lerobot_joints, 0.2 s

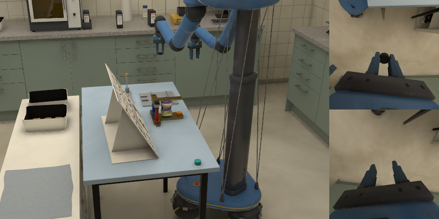R joints 10 20 88 0 -108 3, 543 -299 80, 0 0 -100, 23 97 0, 46. L joints -23 39 72 0 -110 -22, 605 -7 166, 0 0 -100, 71 71 0, 27. Torso joints 789. Base. Camera -1493 1950 1065, 66 -63 -42, -69 -72 0
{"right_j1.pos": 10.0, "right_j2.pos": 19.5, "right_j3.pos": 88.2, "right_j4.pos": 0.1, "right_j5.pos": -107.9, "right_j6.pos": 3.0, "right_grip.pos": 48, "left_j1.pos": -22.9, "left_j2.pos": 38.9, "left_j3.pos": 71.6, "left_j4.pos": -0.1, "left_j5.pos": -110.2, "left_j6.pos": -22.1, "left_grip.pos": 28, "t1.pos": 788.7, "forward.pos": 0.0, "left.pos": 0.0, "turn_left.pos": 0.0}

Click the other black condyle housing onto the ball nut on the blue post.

{"right_j1.pos": 10.0, "right_j2.pos": 19.4, "right_j3.pos": 88.5, "right_j4.pos": 0.1, "right_j5.pos": -108.0, "right_j6.pos": 3.0, "right_grip.pos": 48, "left_j1.pos": -23.0, "left_j2.pos": 38.7, "left_j3.pos": 72.0, "left_j4.pos": -0.1, "left_j5.pos": -110.3, "left_j6.pos": -22.1, "left_grip.pos": 0, "t1.pos": 788.7, "forward.pos": -14.2, "left.pos": 4.8, "turn_left.pos": 4.1}
